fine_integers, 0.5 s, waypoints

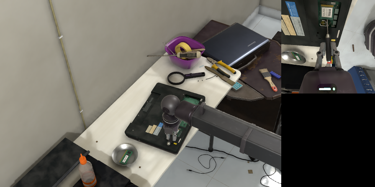R 600 591 62, 0 0 -100, -45 -89 0, 13. Camera -341 764 1292, 70 -5 -71, -14 -99 -7
59998,59116,6160,-30536,7270,37,1286

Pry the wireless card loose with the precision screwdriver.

59968,59138,5559,-30542,7281,6,0
